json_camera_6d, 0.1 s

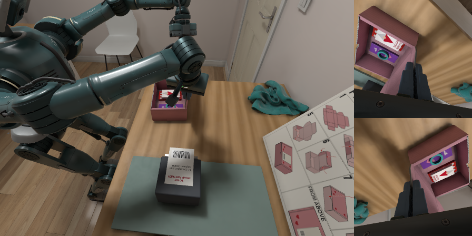R 34 -76 566, 5 29 96, -96 -24 12, 2. L 31 -290 762, 6 92 39, 95 -17 25, 2. Base. Camera 539, -2 -67 -74
{"right": {"position": [0.034, -0.076, 0.566], "rotation": [-0.263, 0.926, -0.270, -0.964, -0.238, 0.121], "gripper": 0.002}, "left": {"position": [0.031, -0.290, 0.762], "rotation": [-0.300, -0.355, 0.885, 0.952, -0.169, 0.255], "gripper": 0.002}, "base": [0.000, 0.000, 0.000]}

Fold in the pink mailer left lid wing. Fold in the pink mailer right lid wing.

{"right": {"position": [0.033, -0.074, 0.566], "rotation": [-0.279, 0.921, -0.270, -0.958, -0.250, 0.138], "gripper": 0.000}, "left": {"position": [0.031, -0.291, 0.763], "rotation": [-0.315, -0.353, 0.881, 0.947, -0.180, 0.266], "gripper": 0.000}, "base": [0.000, 0.000, 0.000]}
